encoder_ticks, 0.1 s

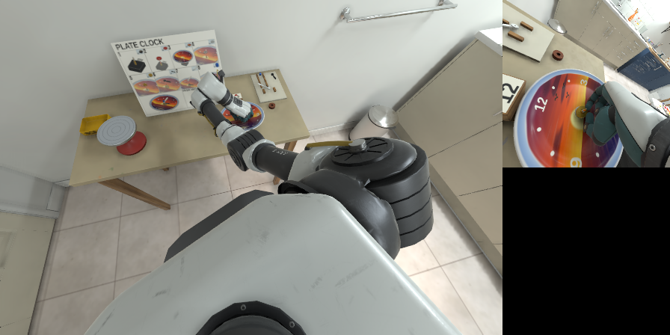R joints 41 -2 48 -32 -112 124, 498 -311 886, 0 -1 -100, -63 -78 1, 0, tips 11 39 103, 19 57 107, 6 45 63, -10 43 56, -22 42 51. Torso joints 424. Base. Head -35 65. Camera 39 -36 1505, 34 -24 -91, -57 -82 0
2517,2028,2589,1688,777,3464,0,11,39,103,19,57,107,6,45,63,-10,43,56,-22,42,51,424,0,0,2048,1650,2787

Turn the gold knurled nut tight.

2530,2031,2566,1700,786,3467,0,18,46,99,21,45,100,6,45,63,-10,43,56,-21,42,51,424,0,0,2048,1652,2786
